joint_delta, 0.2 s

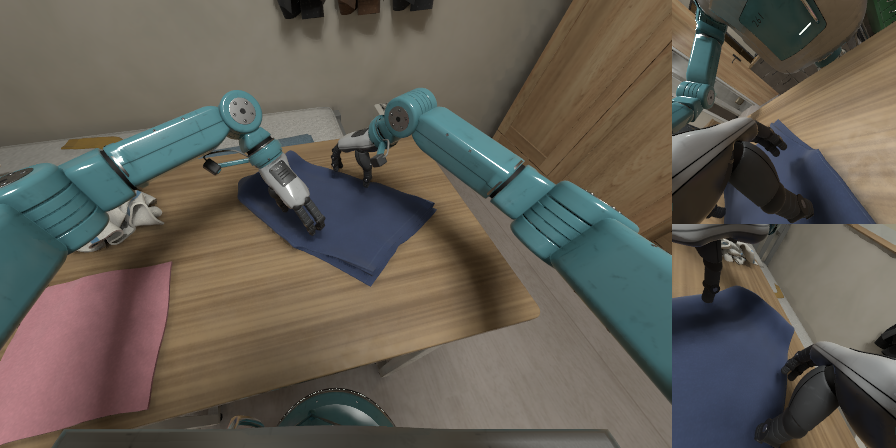R joints 77 16 -60 67 63 -62 -7, 653 -38 302, 1 1 -100, 65 76 1, 75, tips 15 2 124, 21 92 125, 4 91 125. L joints 84 26 -76 74 110 -83 -89, 515 81 302, 6 -8 -99, 65 76 -3, 75, tips 15 -2 125, 21 -92 125, 4 -92 125. Torso joints 203. Base. Head 0 54. Camera 187 0 731, 59 0 -81, 0 -100 0

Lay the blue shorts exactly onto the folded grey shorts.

R480494497483491526490501t500501500i500500500m500500500 L482487495473486506475501t500500500i500500500m500500500 B500500500 E499500
